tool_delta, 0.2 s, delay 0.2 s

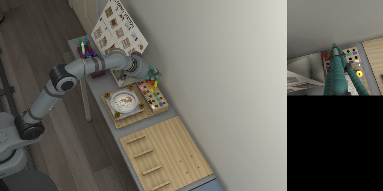R 117 1306 1072, 63 72 30, 70 -35 -63, 17. Base. Camera 2295, 3 81 59, 100 -4 0

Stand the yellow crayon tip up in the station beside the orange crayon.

R494496507500500500494
